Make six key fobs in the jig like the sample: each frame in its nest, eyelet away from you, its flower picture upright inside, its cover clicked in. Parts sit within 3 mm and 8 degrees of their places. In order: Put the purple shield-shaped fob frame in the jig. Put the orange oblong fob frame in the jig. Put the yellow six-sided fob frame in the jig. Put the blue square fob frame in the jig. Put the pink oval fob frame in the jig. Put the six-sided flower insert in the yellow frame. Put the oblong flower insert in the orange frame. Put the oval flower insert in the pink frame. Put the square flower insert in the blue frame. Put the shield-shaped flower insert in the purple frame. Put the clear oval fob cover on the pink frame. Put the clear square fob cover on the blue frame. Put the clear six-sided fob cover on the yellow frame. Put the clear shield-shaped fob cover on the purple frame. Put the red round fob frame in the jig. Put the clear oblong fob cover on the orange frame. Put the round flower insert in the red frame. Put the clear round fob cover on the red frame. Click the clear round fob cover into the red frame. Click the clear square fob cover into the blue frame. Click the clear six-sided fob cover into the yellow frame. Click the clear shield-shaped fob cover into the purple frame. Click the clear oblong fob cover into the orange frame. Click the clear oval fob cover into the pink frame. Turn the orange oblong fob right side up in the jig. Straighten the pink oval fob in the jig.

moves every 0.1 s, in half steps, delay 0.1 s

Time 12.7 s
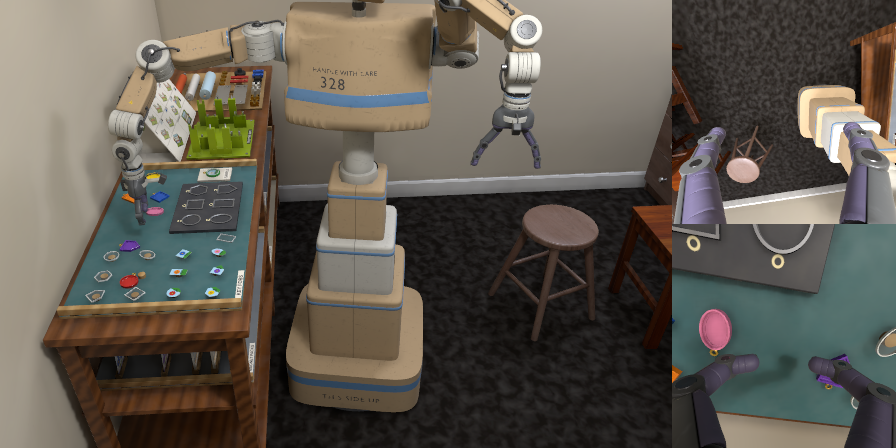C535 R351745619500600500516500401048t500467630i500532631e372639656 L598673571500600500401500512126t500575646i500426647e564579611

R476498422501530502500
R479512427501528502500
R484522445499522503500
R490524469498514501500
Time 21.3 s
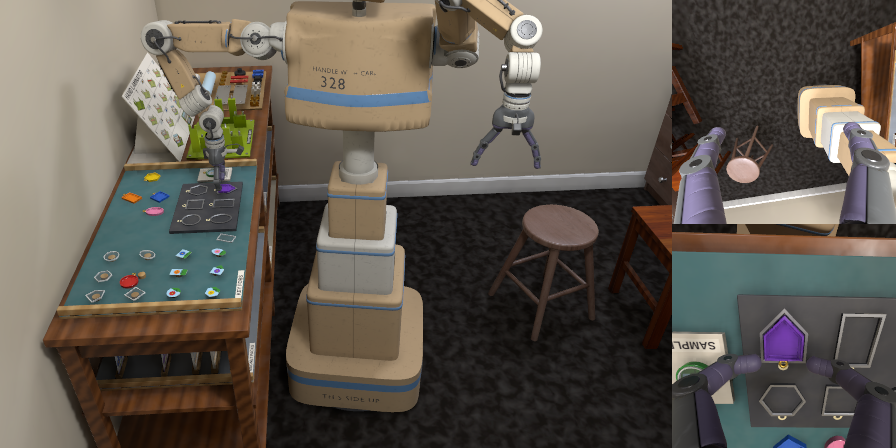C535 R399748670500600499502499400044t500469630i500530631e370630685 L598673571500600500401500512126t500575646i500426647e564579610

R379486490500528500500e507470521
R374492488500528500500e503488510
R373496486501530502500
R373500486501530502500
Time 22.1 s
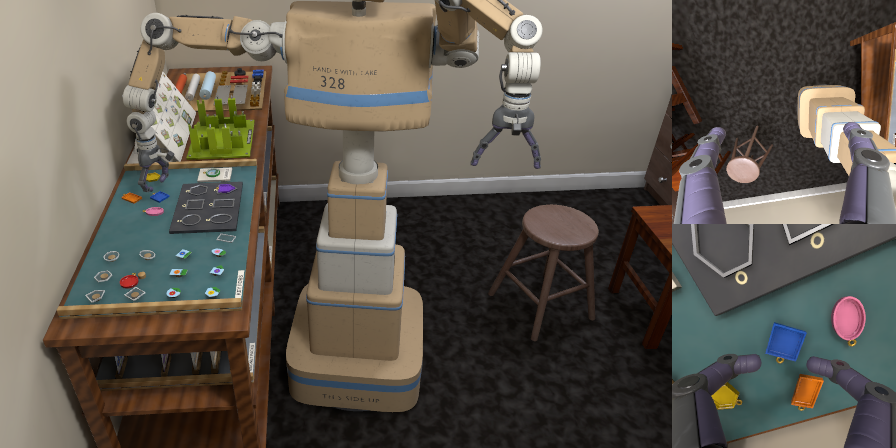C535 R347747664501600499462500407044t500469630i500530631e370629685 L598673571500600500401500512126t500575646i500426647e564579610

R421514492501518502500
R448520496502512504500
R472522499500506504500
R489512501
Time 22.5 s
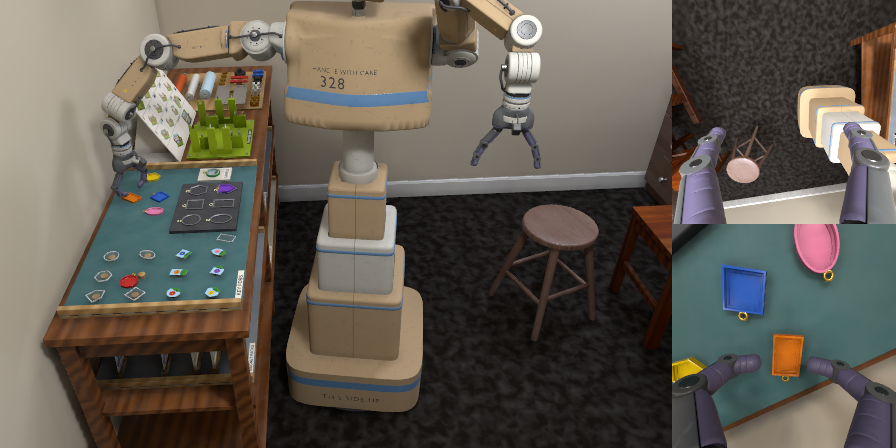C535 R330751662501600500450501413044t500469630i500530631e370641676 L598673571500600500401500512126t500575646i500426647e564579610

R497502504
hold
hold
R504510503500502500500t500502500i500499500
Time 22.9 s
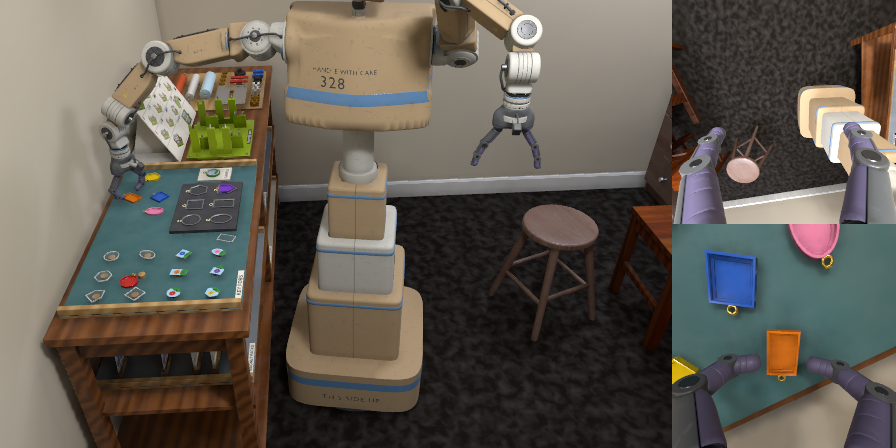C535 R328753662500600500449500414044t500469630i500530631e370644675 L598673571500600500401500512126t500575646i500426647e564579610

R505520504t500504499i500496498
R504518503t500501500i500499500
R501508502501500502500i500499500
hold
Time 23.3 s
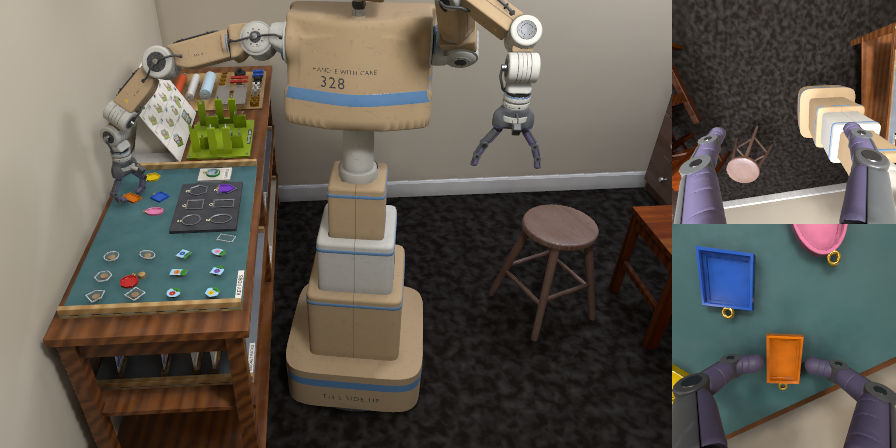C535 R329756662501600500449500414039t500472630i500528630e371647673 L598673571500600500401500512126t500575646i500426647e564579610

hold
hold
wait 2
R505496502
hold
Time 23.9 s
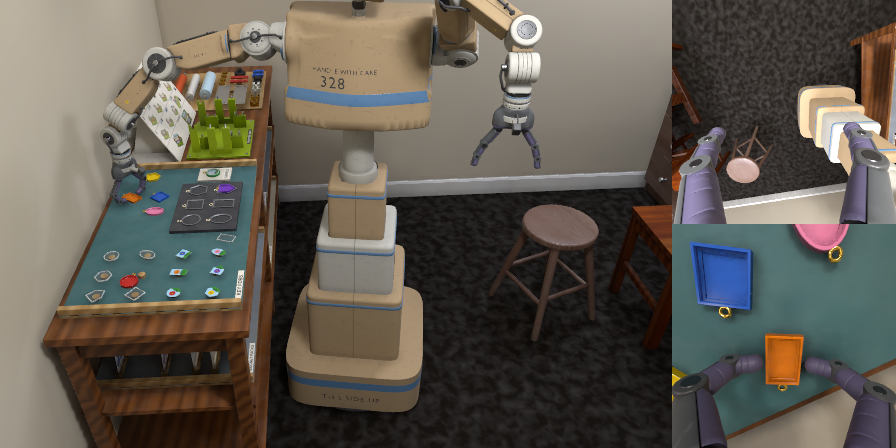C535 R328757663500600500448500414041t500471630i500528630e371648673 L598673571500600500401500512126t500575646i500426647e564579610

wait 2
Rt500505500i500495500
hold
Rt500505500i500495500
Rt500503500i500495500
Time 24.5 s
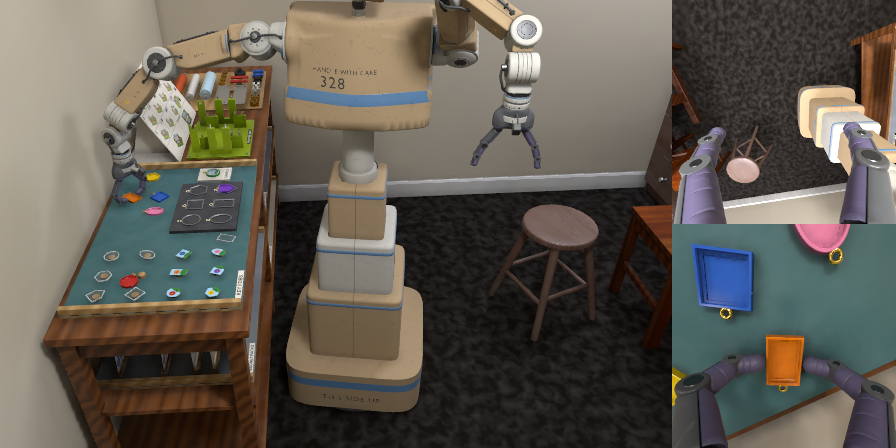C535 R329757663500600500448500414035t500474630i500526630e371647673 L598673571500600500401500512126t500575646i500426647e564579610

Rt500498500i500499500
Rt500500499i500496498
Rt500501498i500495497
Rt500504499i500494498
Ri500496499
hold
R505488502500498500500i500496499
R513474500t500503499
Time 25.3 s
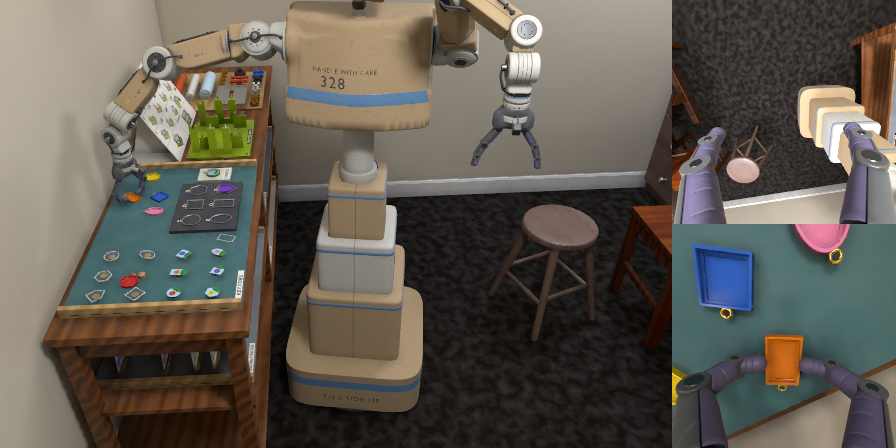C535 R329756663500600500448500414030t500475630i500522630e371647673 L598673571500600500401500512126t500575646i500426647e564579610

R535464497500494500500t500503499i500495499
R564464493500486500500
R593468487500478500500
R616474484499474498500t500504498i500494498
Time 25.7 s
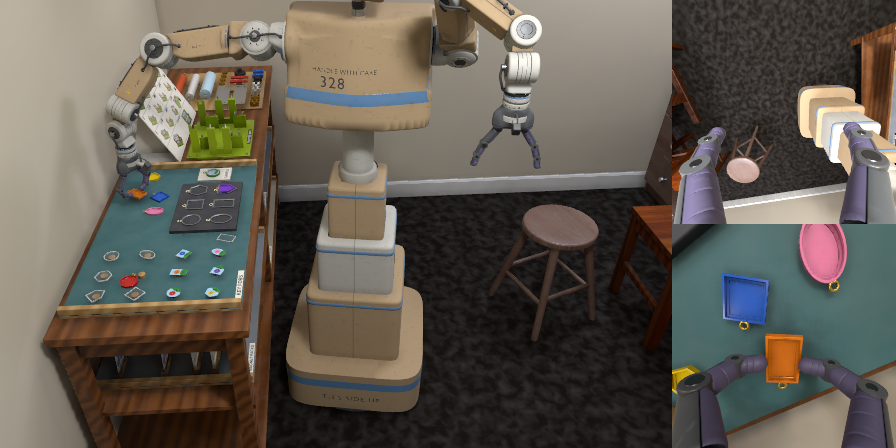C535 R335751662499600500453500412030t500476630i500522630e370637679 L598673571500600500401500512126t500575646i500426647e564579610

R632480480499472498500
R636486479499472498500
R636490479499470498500
R636492479501470497500
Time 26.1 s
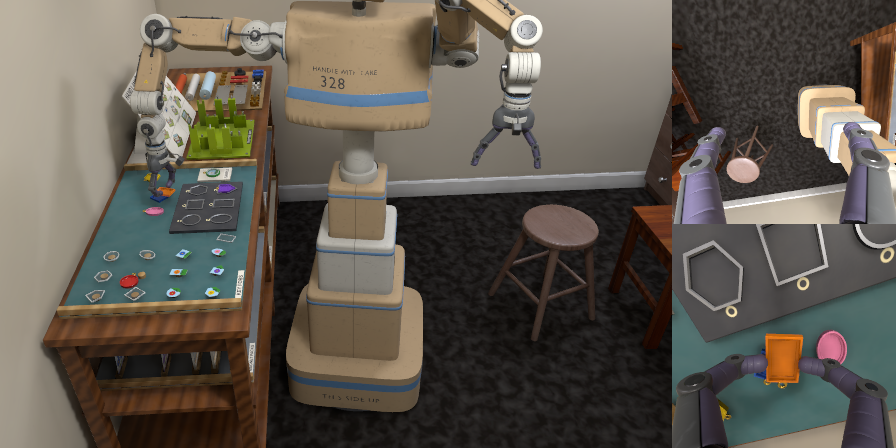C535 R361747657499600500472500404030t500476630i500522631e370628685 L598673571500600500401500512126t500575646i500426647e564579610

R633494481501472497500
R624498482499474498500
R611502484499476498500
R594504486500478500500
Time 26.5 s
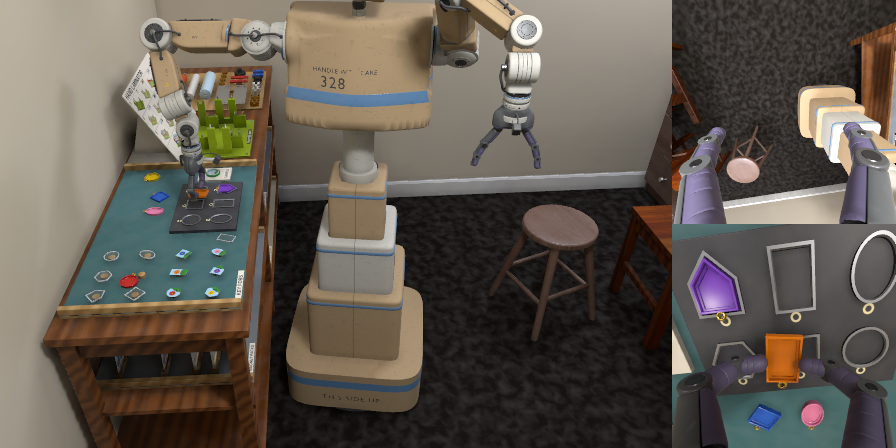C535 R389746653499600500493500400030t500476630i500522631e370632681 L598673571500600500401500512126t500575646i500426647e564579610

R574510490502484499500
R546516496502490499500
R526514498
R510506502
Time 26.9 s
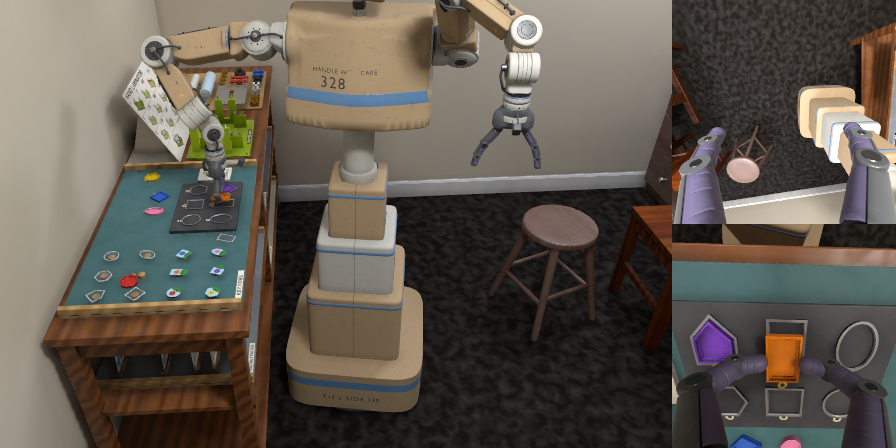C535 R405749650500600500505500400030t500476630i500522631e370643675 L598673571500600500401500512126t500575646i500426647e564579610

hold
hold
hold
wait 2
R501498502
